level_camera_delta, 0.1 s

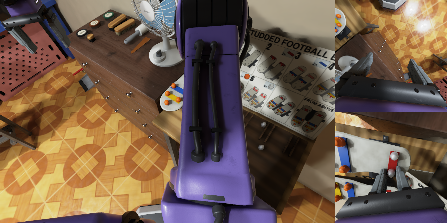R 76 513 528, 0 100 0, 35 0 94, 28. L -383 264 442, 0 100 0, -100 0 -10, 94. Base. Camera 681, -10 83 55, 99 13 0

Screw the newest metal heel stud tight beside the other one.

R500501500500487500500 L500500500 B500500500
